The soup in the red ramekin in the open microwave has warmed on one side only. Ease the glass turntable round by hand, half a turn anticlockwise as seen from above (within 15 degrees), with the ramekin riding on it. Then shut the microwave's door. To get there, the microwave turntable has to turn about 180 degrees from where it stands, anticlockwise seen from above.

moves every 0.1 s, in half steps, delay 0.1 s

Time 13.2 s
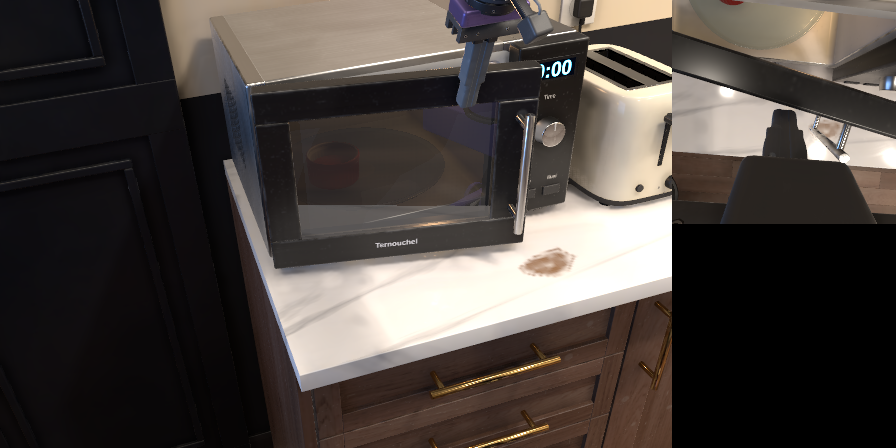C534 R536588444490594532596500529000e574532341

R505500548519504507500
R503498539515504504500
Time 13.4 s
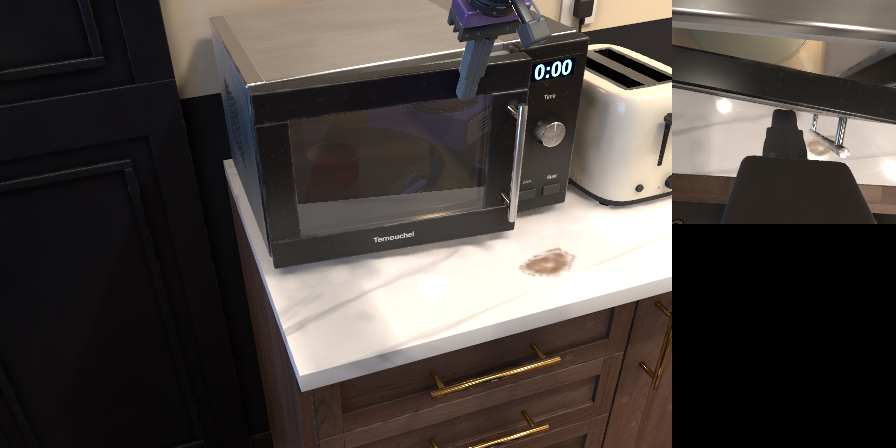C534 R537588451489591541596500527000e574532342

R501500530512502503500
R498500523
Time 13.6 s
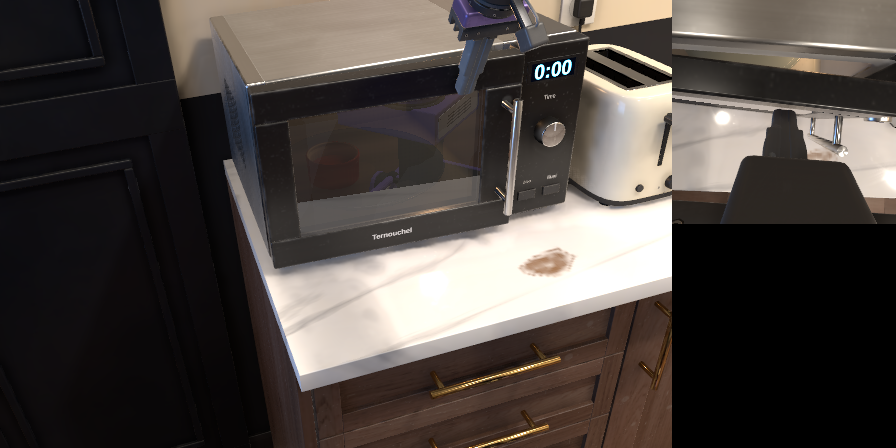C534 R537588454488589544597500526000e574532343

R499500521
R499500525
